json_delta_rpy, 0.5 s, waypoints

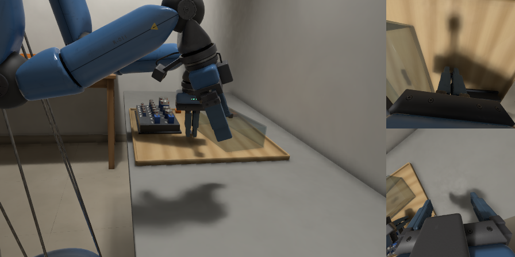R 472 -221 938, 41 -1 -91, -29 -95 -12, 94. L 478 61 816, 2 4 -100, -99 10 -2, 9. Base. Camera 272 -781 1121, 23 92 -32, 97 -22 7

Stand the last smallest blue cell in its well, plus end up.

{"right": {"position": {"x": -0.4, "y": 0.4, "z": 0.3}}, "left": {"position": {"x": -26.4, "y": 93.5, "z": 67.4}, "rotation": {"roll": -29.2, "pitch": -5.6, "yaw": 12.6}, "grip": 0.00}, "base": {"forward": 0.0, "left": -0.2, "turn_left": 0.0}}
